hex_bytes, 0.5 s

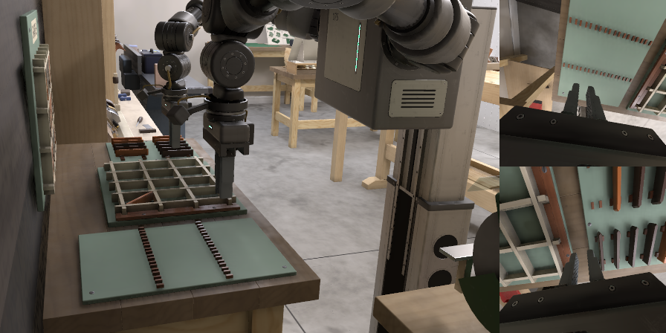R -194 383 1406, 0 100 0, -38 0 93, 18. L -32 301 825, 0 100 0, -33 0 95, 15. Camera 437, 1 30 95, 100 -4 0

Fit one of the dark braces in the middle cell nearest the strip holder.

74F96C8A47EF7F5887D6A7FF8047FF800800800DCE
